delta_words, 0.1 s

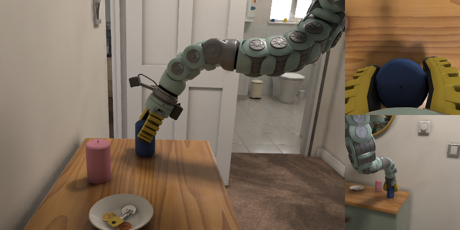R -66 278 725, -49 87 -10, -18 1 98, 50. Camera 340, 1 30 95, 100 -3 0

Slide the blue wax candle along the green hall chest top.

R right 0 open 12
